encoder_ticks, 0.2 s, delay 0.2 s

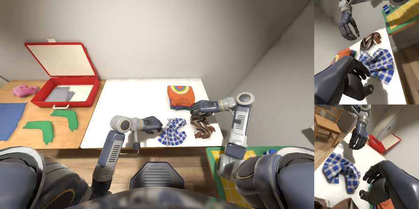R joints 54 25 -30 90 72 -112 -78, 408 -232 886, 5 28 -96, 16 94 29, 25, tips 15 27 124, 21 67 126, 4 67 125, -12 67 122, -27 70 109. L joints -24 -6 7 118 35 -81 -47, 330 10 846, 6 -14 -99, -37 92 -15, 21, tips 15 -29 124, 21 -65 125, 4 -65 125, -12 -65 121, -27 -67 109. Torso joints 580. Base. Head 0 54. Camera 105 -1 1431, 58 0 -81, 0 -100 0
2659,2336,1706,3077,2862,779,1161,25,15,27,124,21,67,126,4,67,125,-12,67,122,-27,70,109,1780,1974,2125,3393,2446,1130,1515,21,15,-29,124,21,-65,125,4,-65,125,-12,-65,121,-27,-67,109,580,0,0,2048,2049,2667

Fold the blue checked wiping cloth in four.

2700,2320,1652,3133,2829,770,1184,25,15,27,125,21,66,125,4,66,125,-12,67,122,-27,70,109,1727,1971,2060,3377,2326,1161,1627,21,15,-29,124,21,-64,125,4,-65,125,-12,-65,121,-27,-67,109,579,0,0,2048,2050,2667
